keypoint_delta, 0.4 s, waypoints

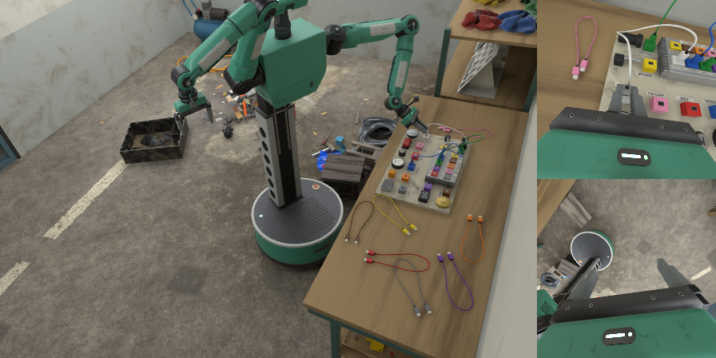R -391 961 1354, 0 100 0, -85 0 -52, 110. L 611 1397 1744, 71 59 -39, -48 0 -88, 15. Base. Camera 1471, -8 68 73, 99 12 0

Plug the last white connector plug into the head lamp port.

R500500500500501499500501499 L500507500506501512492501486 B500500500
